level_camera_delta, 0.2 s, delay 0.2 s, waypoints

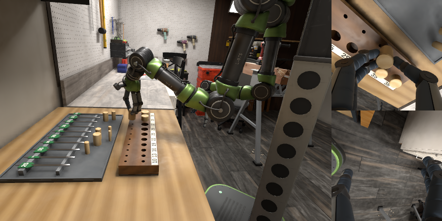R 263 486 1235, -28 93 26, -45 -36 82, 126, tips 0 -75 146, 12 74 147, -12 74 147. L -133 287 785, 1 100 -2, -67 2 74, 21, tips 0 18 143, 12 -21 146, -12 -20 146. Base. Camera 1177, 2 34 94, 100 -6 0

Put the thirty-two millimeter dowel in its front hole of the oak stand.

R500500500500499500500i500500500m500500500 L558510486499500498486t500461474i500537480m500536481 B500500500
